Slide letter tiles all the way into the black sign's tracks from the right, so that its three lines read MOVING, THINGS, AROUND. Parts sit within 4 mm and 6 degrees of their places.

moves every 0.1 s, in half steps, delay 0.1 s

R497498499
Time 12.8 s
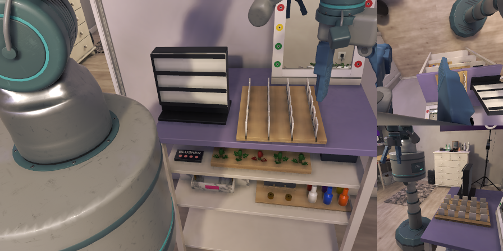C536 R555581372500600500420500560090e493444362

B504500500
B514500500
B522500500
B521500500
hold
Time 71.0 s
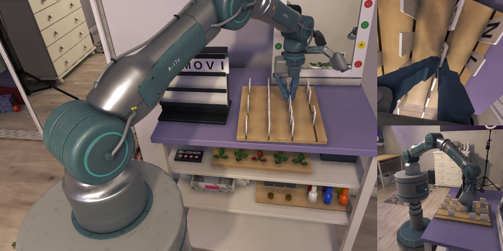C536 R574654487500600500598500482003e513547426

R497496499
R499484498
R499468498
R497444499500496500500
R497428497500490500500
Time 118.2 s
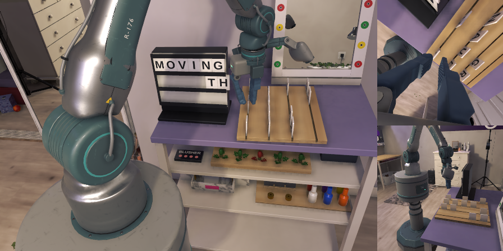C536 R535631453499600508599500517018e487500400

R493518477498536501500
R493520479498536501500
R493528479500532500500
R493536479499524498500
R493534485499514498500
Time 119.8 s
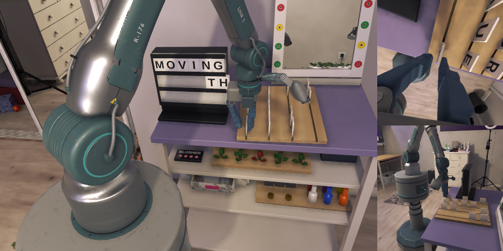C536 R532650447501600508598501481018e493506405

R496508499
R496502501
hold
hold
R499498498500498500482
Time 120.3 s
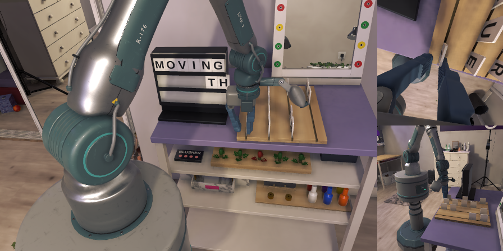C536 R531654447501600508598500481018e494508406

hold
hold
hold
R497494499
R497484499
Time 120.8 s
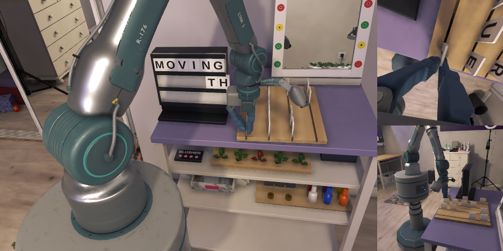C536 R531654447501600508598501482003e494508406

R498470501
R501452502500496500500
R502442506500490500500
R504448507500480500500
R505462509500470500500
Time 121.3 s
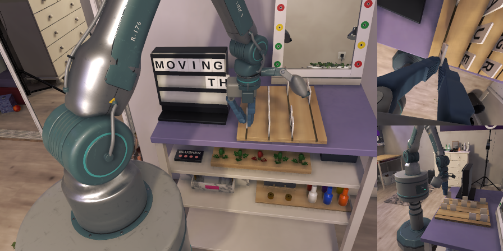C536 R532645448501600508599500486003e490503403

R508472510500464500500
R511474513500464500500
R511476513500464500500
R511476515500464500500
R509478516500464500500
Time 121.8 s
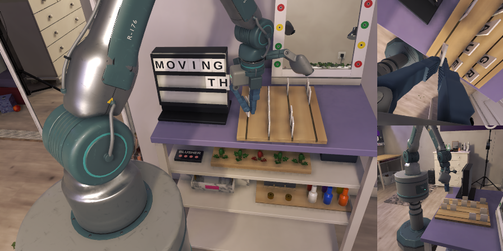C536 R534637451498600507599500517003e489502401

R510478518500464500500
R511480520502464499500
R511480520502464499500
R510482518500464500500
R511482520500464500500
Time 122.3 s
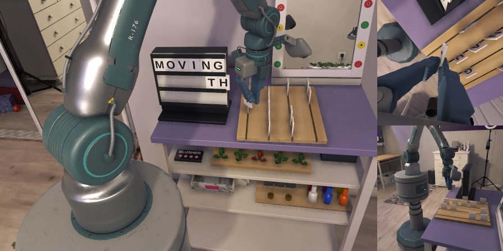C536 R537632456496600506587500549003e490503402

R509484522500464500500
R507482523500464500500
R505484523500464500500
R504486524502464499500
R502488525502464499500
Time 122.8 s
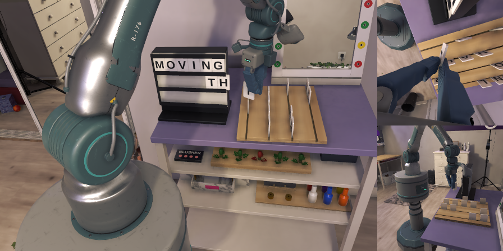C536 R540628462494600504566501575003e491505405

R498490526500464500500
R494492527500464500500
R490494528500464500500
R483494531502468499500
R476496531502474499500
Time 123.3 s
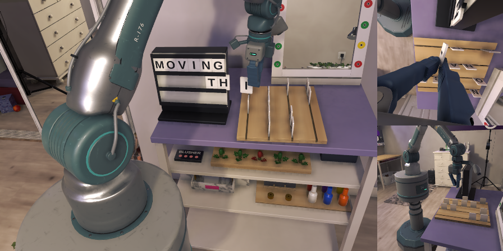C536 R540626469493600501537501593003e491508409

R474500525500486500500
R478502516
R487502506501500502500
R494500500
hold
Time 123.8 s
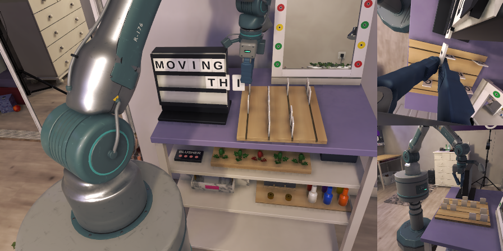C536 R534627475493600501526501597003e489509412

hold
hold
R496494499502498499500
R494494500504498499500
R490494501504500499500
R488496502
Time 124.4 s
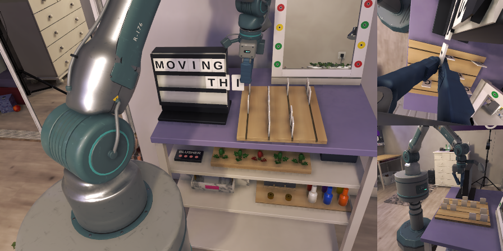C536 R534626475493600502525500597003e489508412

R488498502
R489498499
R489496499
R488496502
R488498502
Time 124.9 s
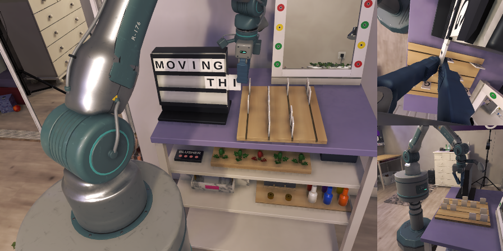C536 R531626476493600503525499597003e487507412

R488498502
R488498502
R487498500
R487498500
R489498499
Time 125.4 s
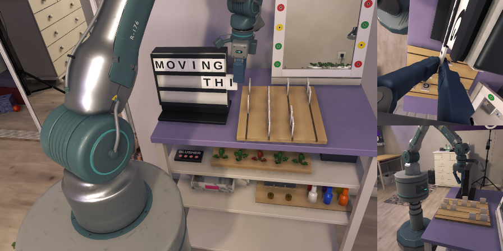C536 R528626477493600503525499597003e486507412

R490498501
R490498501
R488496502
R487496500
R487498500
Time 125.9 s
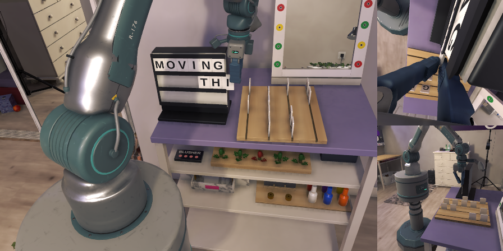C536 R526626477493600503525499597003e484506412

R488498502
R490498501
R490496501
hold
hold
